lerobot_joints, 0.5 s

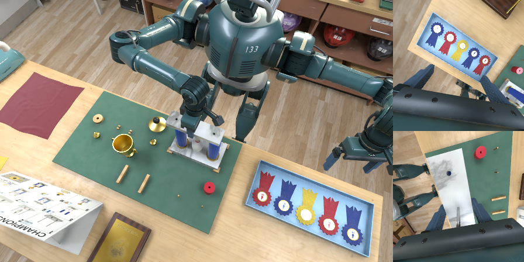R joints 109 18 -88 93 -72 97 -14, 424 -19 253, 1 0 -100, 100 1 1, 58. L joints 116 84 -84 104 -87 111 -140, 382 463 295, 20 7 -98, 34 -94 1, 110. Torso joints 406. Base. Camera 771 136 984, -41 -18 -90, -41 91 1
{"right_j1.pos": 108.8, "right_j2.pos": 17.6, "right_j3.pos": -87.8, "right_j4.pos": 92.6, "right_j5.pos": -72.0, "right_j6.pos": 97.0, "right_j7.pos": -13.8, "right_grip.pos": 53, "left_j1.pos": 116.0, "left_j2.pos": 83.9, "left_j3.pos": -84.1, "left_j4.pos": 104.4, "left_j5.pos": -86.9, "left_j6.pos": 110.5, "left_j7.pos": -140.0, "left_grip.pos": 100, "t1.pos": 405.9, "forward.pos": 0.0, "left.pos": 0.0, "turn_left.pos": 0.0}

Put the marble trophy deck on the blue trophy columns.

{"right_j1.pos": 108.2, "right_j2.pos": 16.9, "right_j3.pos": -87.8, "right_j4.pos": 94.1, "right_j5.pos": -72.1, "right_j6.pos": 96.0, "right_j7.pos": -11.9, "right_grip.pos": 43, "left_j1.pos": 115.9, "left_j2.pos": 84.0, "left_j3.pos": -84.1, "left_j4.pos": 104.6, "left_j5.pos": -86.9, "left_j6.pos": 110.5, "left_j7.pos": -140.0, "left_grip.pos": 100, "t1.pos": 406.1, "forward.pos": 0.1, "left.pos": 0.0, "turn_left.pos": 0.0}
